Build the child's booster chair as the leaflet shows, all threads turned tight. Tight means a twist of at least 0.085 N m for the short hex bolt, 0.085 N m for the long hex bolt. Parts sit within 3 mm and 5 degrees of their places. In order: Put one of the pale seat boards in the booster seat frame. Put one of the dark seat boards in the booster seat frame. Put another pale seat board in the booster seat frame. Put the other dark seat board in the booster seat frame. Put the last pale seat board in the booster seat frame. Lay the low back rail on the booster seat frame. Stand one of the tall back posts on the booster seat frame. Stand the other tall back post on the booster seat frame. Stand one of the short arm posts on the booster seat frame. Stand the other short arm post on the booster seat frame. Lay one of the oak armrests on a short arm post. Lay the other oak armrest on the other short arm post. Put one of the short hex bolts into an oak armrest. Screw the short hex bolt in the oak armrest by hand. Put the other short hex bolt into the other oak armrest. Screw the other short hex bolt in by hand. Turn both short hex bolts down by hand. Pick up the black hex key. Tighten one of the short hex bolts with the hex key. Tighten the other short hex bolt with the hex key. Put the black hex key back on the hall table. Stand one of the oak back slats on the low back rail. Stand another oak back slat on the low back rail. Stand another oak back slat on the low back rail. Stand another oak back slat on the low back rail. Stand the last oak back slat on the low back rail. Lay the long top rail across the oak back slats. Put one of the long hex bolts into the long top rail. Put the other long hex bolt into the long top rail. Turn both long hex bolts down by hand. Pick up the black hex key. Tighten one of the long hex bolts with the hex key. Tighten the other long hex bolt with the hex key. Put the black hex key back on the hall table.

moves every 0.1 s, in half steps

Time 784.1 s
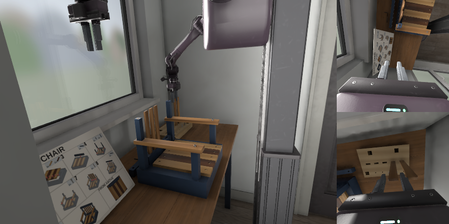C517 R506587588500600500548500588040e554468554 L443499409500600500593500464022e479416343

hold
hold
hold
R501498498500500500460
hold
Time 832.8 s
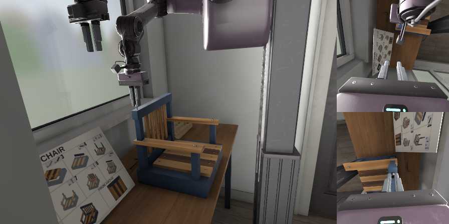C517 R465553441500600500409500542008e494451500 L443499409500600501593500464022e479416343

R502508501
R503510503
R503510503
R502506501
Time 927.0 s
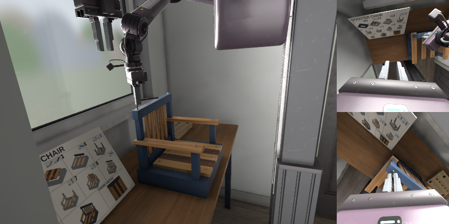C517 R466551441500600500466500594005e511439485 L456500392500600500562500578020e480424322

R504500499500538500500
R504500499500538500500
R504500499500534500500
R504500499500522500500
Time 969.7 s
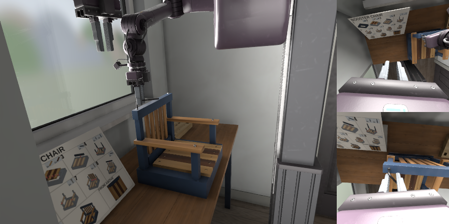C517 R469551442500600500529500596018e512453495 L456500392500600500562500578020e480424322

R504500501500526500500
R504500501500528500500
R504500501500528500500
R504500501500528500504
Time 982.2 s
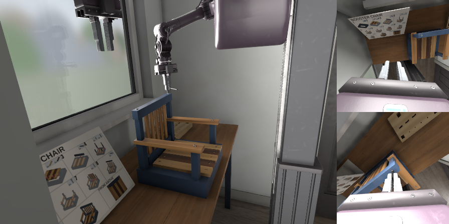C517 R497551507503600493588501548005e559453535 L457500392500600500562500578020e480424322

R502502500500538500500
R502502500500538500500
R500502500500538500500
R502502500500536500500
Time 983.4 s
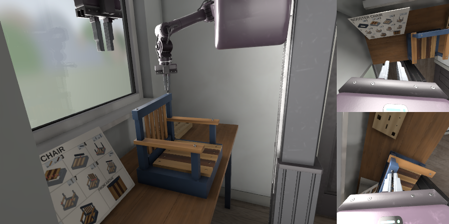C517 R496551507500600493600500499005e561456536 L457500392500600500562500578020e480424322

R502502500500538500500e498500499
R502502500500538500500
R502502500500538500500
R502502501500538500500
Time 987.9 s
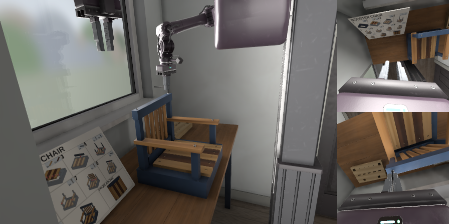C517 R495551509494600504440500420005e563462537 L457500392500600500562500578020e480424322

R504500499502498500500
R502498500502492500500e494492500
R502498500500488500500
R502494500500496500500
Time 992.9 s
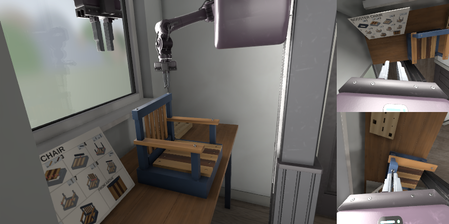C517 R496548508499600493600500491005e563455537 L457500392500600500562500578020e480424322

R503498497500462500500
R504498499500464500500
R504498499500464502500
R504498499500462502500
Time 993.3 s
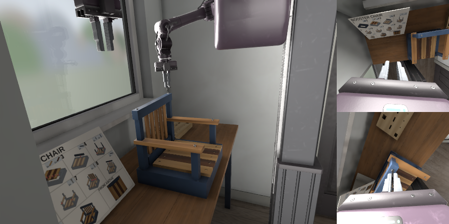C517 R496547508501600493599500516005e562454536 L456500392500600500562500578020e480424322

R504498499500462500500
R502498500500464500500
R502498500500464500500
R504498499502462500500e484488494
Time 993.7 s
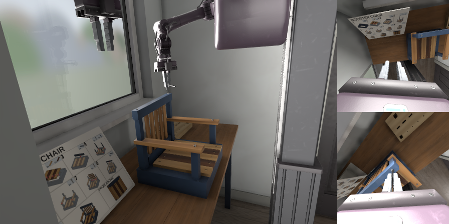C517 R496547508503600493590501544005e560453536 L457500392500600500562500578020e480424322

R504498499502462500500
R504498499500464500500
R504498499498464500500
R504498499500462500500
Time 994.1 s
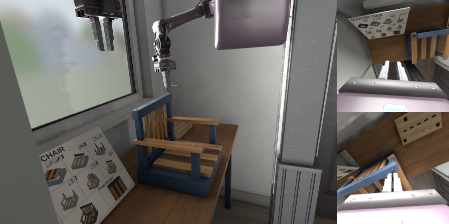C517 R497547508505600494571500570005e559451535 L456500392500600500562500578020e480424322

R504500499500462500500
R504500499500464500500
R504498499500464500500
R502498500500462500500
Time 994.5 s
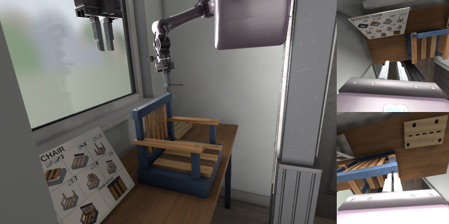C517 R497547508506600496551500586005e557450535 L457500392500600500562500578020e480424322

R502498500500462500500
R504498499500464502500e488486493
R504498499500464502500
R502498500500462500500
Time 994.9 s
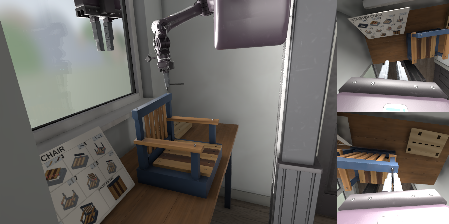C517 R497547509507600498521500598005e556448534 L456500392500600500562500578020e480424322

R502498500500462500500
R502498500500464500500
R504498499500464500500
R504498499500464500500
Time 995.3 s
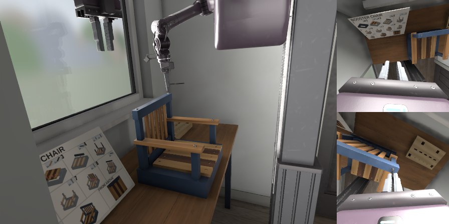C517 R497547509507600500492500600005e555447533 L456500392500600500562500578020e480424322

R504498501500462500500
R502498501500464500500
R502498500500466500500
R502498500500474500500
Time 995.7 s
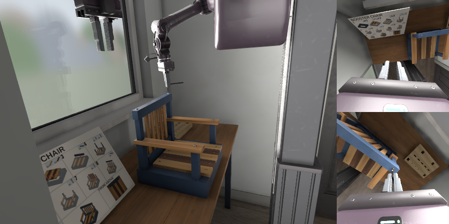C517 R497547509507600502465500594005e554446533 L457500392500600500562500578020e480424322

R502500500500482500500
R503500497500490500500
hold
hold
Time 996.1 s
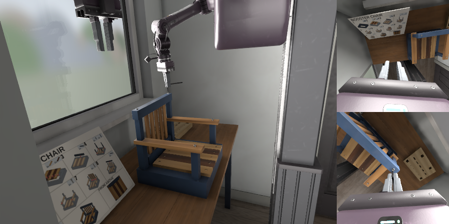C517 R497547509507600503457501590005e554445533 L457500392500600500562500578020e480424322

R502498500
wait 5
R504502499500502500500
R504506501502504500500
R502508501502506500500
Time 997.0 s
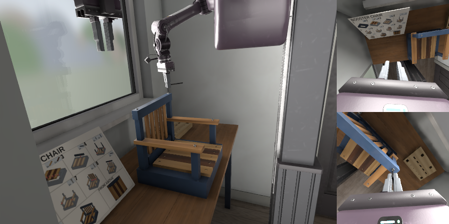C517 R498548509507600503459500591005e554446533 L457500392500600500562500578020e480424322

R502508501
R502506501500504500500
R502506501500504498500
R502506500
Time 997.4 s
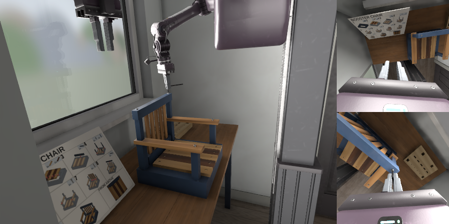C517 R497550509508600503461501592005e553447533 L457500392500600500562500578020e480424322

R503506497
R504506499
R504506499
hold
hold
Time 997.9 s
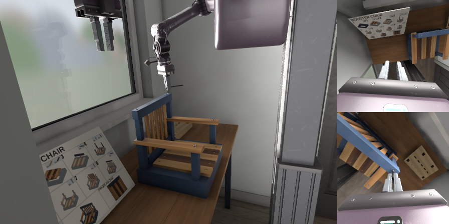C517 R497551509508600503461500592005e552447532 L457500392500600500562500578020e480424322

hold
R504502499502516500500
R504502499502532500500
R504502499500538500500
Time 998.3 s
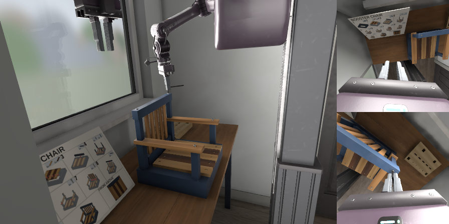C517 R497551509508600502476500597005e552448533 L456500392500600500562500578020e480424322

R504502499500540500500e498504500
R504502499500538500500
R504502499500538500500
R504502499500538500500
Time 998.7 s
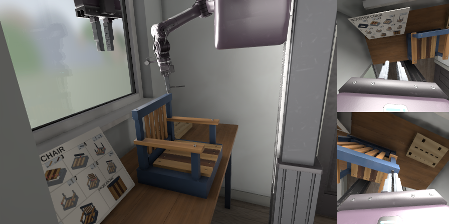C517 R497551509508600500505500600005e553449533 L457500392500600500562500578020e480424322

R504502499500536500500
R504502499500522500500
R504502499500508498500
hold
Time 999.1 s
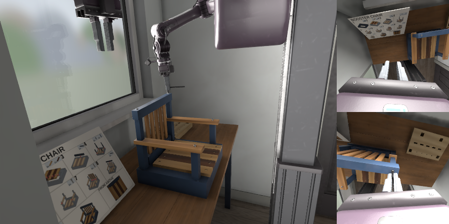C517 R497551508509600498518500598005e554450534 L457500392500600500562500578020e480424322

hold
R504502499500516500500
R504502499500532500500
R504502499500538500500
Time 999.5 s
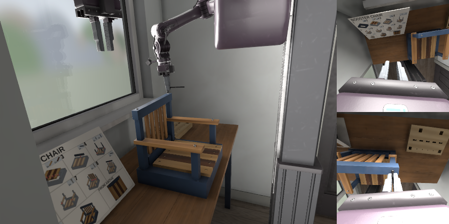C517 R497551508508600497530500596005e555451534 L456500392500600500562500578020e480424322

R504502499500538500500
R504502499500538500500
R504502499500534500500e498502499
R504502499500522500500
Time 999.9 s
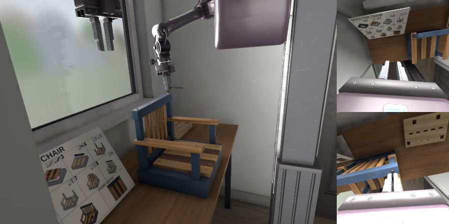C517 R497551508507600495556501583005e556452535 L457500392500600500562500578020e480424322

hold
hold
R504500499500516498500
R504500499500532498500
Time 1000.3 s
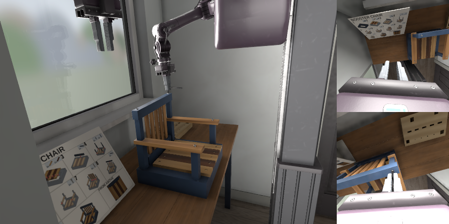C517 R497551508507600494564500577005e557452535 L456500392500600500562500578020e480424322

R502502500500538500500
R502502500502538500500
R504500499502536500500
R504500499500534500500
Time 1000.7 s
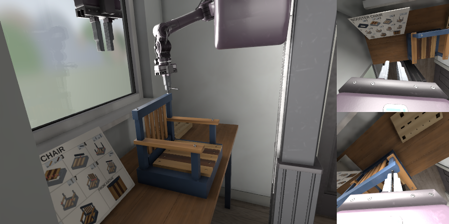C517 R497551508505600493583500556005e558454535 L457500392500600500562500578020e480424322

R502500500500522500500
hold
hold
R502500500500516500500
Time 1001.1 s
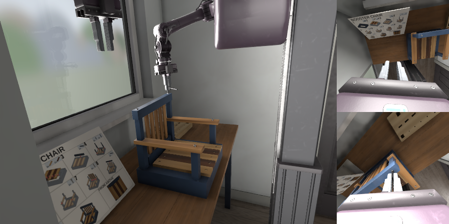C517 R497551507504600493587500549005e559454536 L456500392500600500562500578020e480424322

R502500500500532500500
R502500500500538500500
R502500500500538500500
R502500500500538500500
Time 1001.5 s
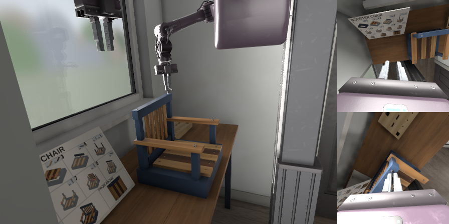C517 R497551507502600492598500522005e561456536 L456500392500600500562500578020e480424322

R502500500500536500500e502500501
R502500500500536500500
R502500500500536500500
R502500500500522500500
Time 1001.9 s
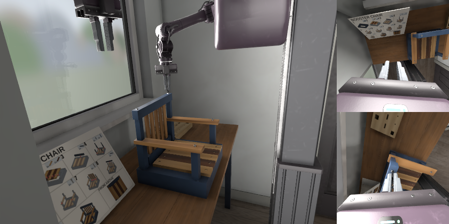C517 R496551507499600491600501495005e562456537 L456500392500600500562500578020e480424322

hold
hold
R502500500500516500500
R502500500500532500500
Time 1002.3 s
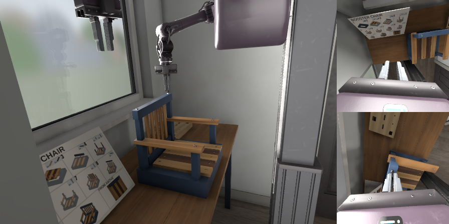C517 R496551507499600491599500490005e563457537 L456500392500600500562500578020e480424322

R502500500500536500500
R502500500500538500500
R500500500500538498500
R500500500500536498500
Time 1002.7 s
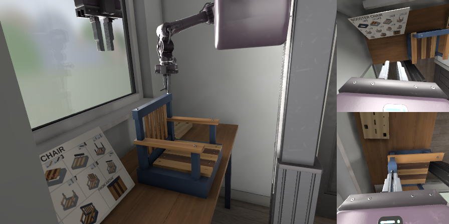C517 R496551507497600492592500461005e564458537 L457500392500600500562500578020e480424322

R502500500500536500500e498496499
R502500501500536500500
R502500501500522500500
hold
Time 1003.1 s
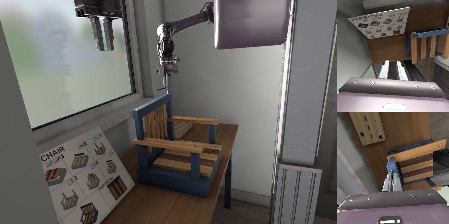C517 R496551508495600493581500441005e565458537 L457500392500600500562500578020e480424322

hold
R502500500500516500500
R502500500500532500500
R502500500500536500500
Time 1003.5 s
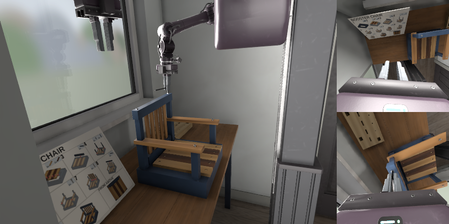C517 R495551508494600493573500431005e565458537 L456500392500600500562500578020e480424322

R502500501500538500500
R502500501500538500500
R502500501500538500500
R502500501502536500500
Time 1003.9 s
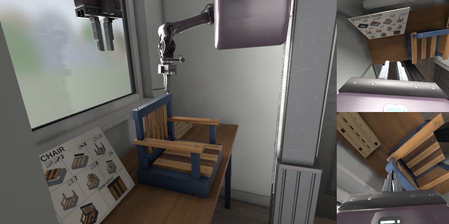C517 R495551508492600496547500412005e566460537 L456500392500600500562500578020e480424322

R502500501502534500500
R502500500500522500500
hold
hold
